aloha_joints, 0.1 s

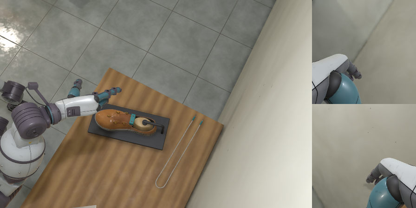R joints 77 27 -15 122 55 -81 68, 716 -58 468, 16 80 -57, 98 -6 20, 84, tips 21 -14 152, 22 125 154, 8 55 93. L joints 41 38 47 140 37 -93 82, 538 556 465, 89 -26 -37, -32 -94 -12, 83, tips 21 14 152, 22 -126 154, 8 -55 93. Torso joints 431. Base. Camera 950 -493 1613, -3 35 -94, 97 22 5
[0.713, 0.669, 0.820, 2.449, 0.638, -1.626, 1.429, 0.70, 0.021, 0.014, 0.152, 0.022, -0.126, 0.154, 0.008, -0.055, 0.093, 1.351, 0.479, -0.261, 2.123, 0.960, -1.417, 1.178, 0.70, 0.021, -0.014, 0.152, 0.022, 0.125, 0.154, 0.008, 0.055, 0.093, 0.431, 0.000, 0.000, 0.000]

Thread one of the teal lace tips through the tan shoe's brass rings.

[0.712, 0.668, 0.818, 2.446, 0.635, -1.624, 1.429, 0.70, 0.021, 0.013, 0.152, 0.022, -0.130, 0.153, 0.008, -0.055, 0.093, 1.352, 0.477, -0.263, 2.122, 0.957, -1.416, 1.179, 0.70, 0.021, -0.014, 0.152, 0.022, 0.130, 0.153, 0.008, 0.055, 0.093, 0.431, -0.001, -0.008, 0.032]
